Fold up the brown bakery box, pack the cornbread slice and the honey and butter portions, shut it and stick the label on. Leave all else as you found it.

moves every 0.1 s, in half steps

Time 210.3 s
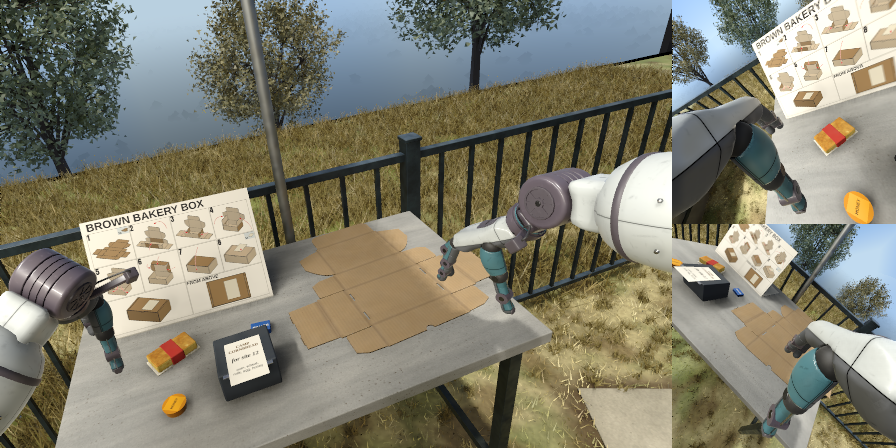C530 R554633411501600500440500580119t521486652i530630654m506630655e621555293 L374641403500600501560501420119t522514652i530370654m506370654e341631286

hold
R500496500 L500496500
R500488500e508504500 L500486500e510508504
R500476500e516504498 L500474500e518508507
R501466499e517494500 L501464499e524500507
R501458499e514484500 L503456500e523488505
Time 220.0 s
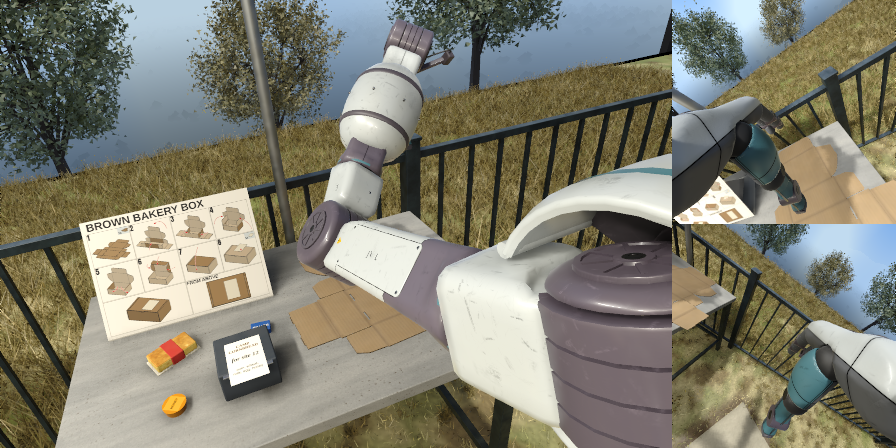C530 R705579474501600500461500592086t521486652i522629653m508555595e754519344 L528587510500600501539500408119t522514652i530370654m506370654e492595400

Rm500499496
hold
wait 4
Li498500500m500515500
Li495500500m500547489
Li493500499m502568461
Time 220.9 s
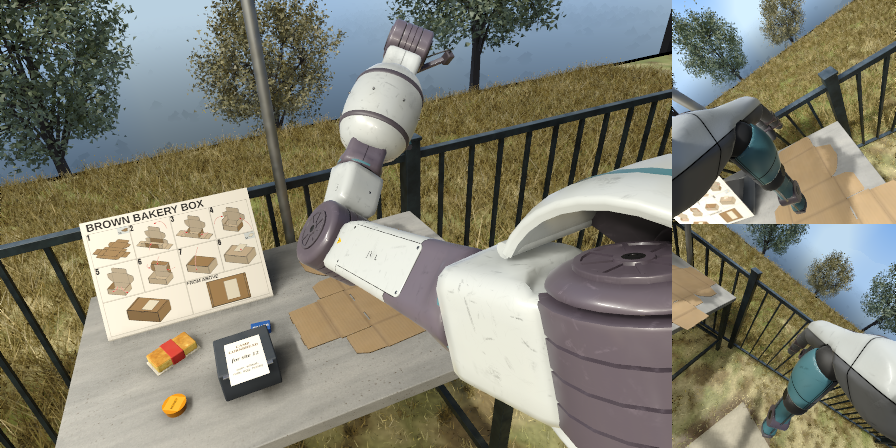C530 R704579474501600500461500592086t521486652i522629653m508554593e754519345 L528587510500600501539500408107t522514652i527371653m506402650e492595400

Li494500499m503557442
Lm503529451
hold
hold
hold
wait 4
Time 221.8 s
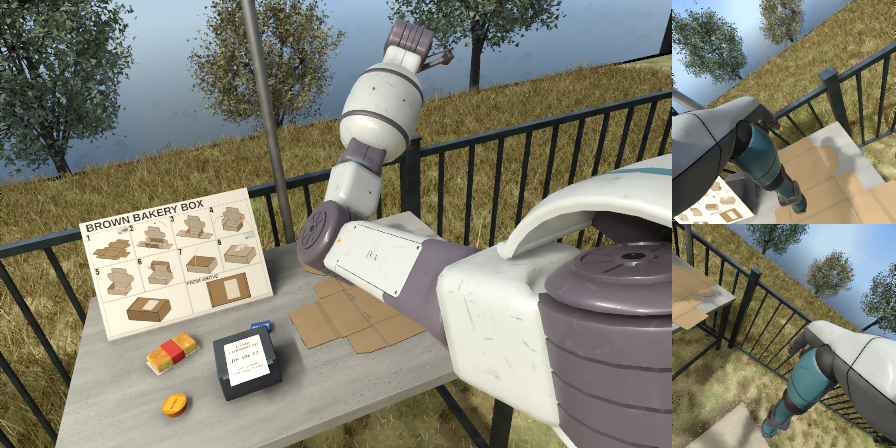C530 R704579474501600500461500592086t521486652i522629653m508554593e754519345 L528587510500600501539500408085t522514652i522371653m508445593e492595400

R463522498501486501500t500503501i500490502 L490522473500516500500t500498501i500510502e446504470
R424546495500472503500t500506501i500487502 L480546444500532500500t500494501i500513502e397508439
R399558491500464503500t500509501i500485501 L468564427499540499500t500491501i500515501e392528422
R398552493501466501500t500510500i500488500 L468562427500540497500t500489501i500512500e418544423
R402556494501466504500t500510500i500489500 L472560428499540496500t500489501i500506500
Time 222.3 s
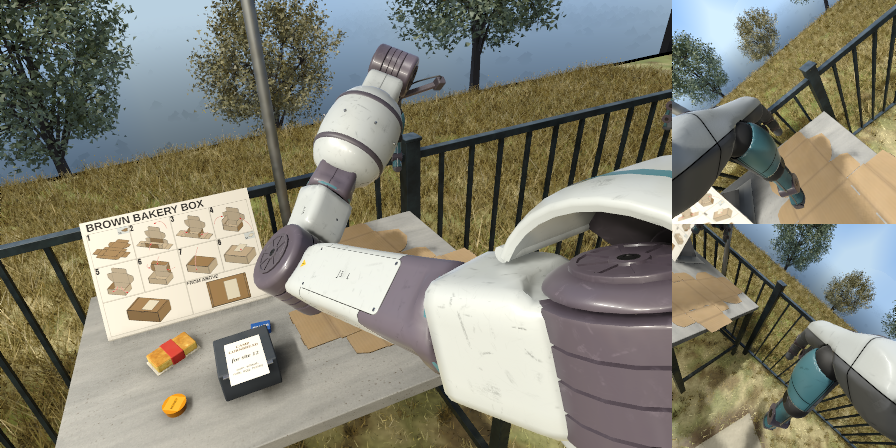C530 R687589473499600501442499582068t522495653i522612654m508554593e756526352 L523597497499600501516501401069t522505654i522387654m508446593e474600386

R408560494501466504500t500511500i500490497 L477558427497540497500i500504500
R408558494501464504500t500511500i501489491 L478560428499540499500t499496498i499502500
R407556495501464504500t500511500i502490486 L475560428499542499500t499494499e459554421
R402556494500464506500t500510495i502491484 L472560428497542497500t500497499e465554421
R402556494501466504500t501511487i502491489 L472560428497540497500t500499500i500501500
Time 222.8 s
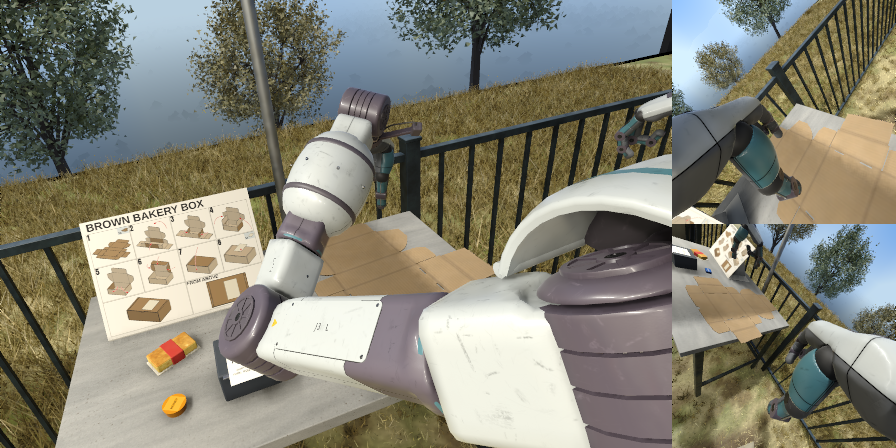C530 R663604471495600501420496560043t522512652i524595640m508554593e755537368 L517612479500600501480501402055t521494653i521391654m508446593e462613367

R405558494500466503500t502511483i501496495 L474562427499540499500t500498500
R408558494500466503500t502509485i501497499 L474560427499540499500
R405558494501466504500t501504491i500499500 L474560427497540497500
R405556494501466504500t500503496 L475560428497540497500
R405556494501464504500t500503499 L475560428499542499500
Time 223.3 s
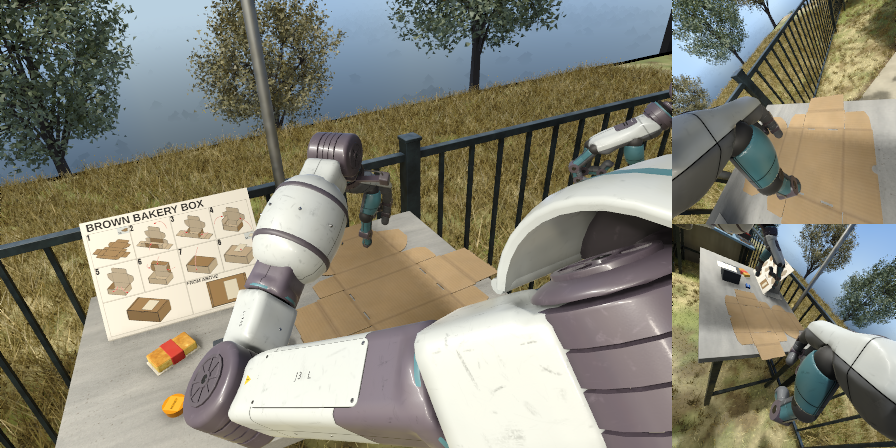C530 R639619469493600500406493533027t524524633i525589635m508554593e750552388 L511627461500600501448501414054t521493653i521392654m508446593e453620346

R405556494501464504500t500503500 L474560427499542499500
R405558494500466503500t500501501i500496499m500500499 L474560427499540499500
R404556495500466503500t500501500i500499500m501500500 L474560427499540499500
R404556495501466504500m501500500e440574578 L474560430497540500500
R405556494501466504500i500502500m500500501 L474562430496540499500
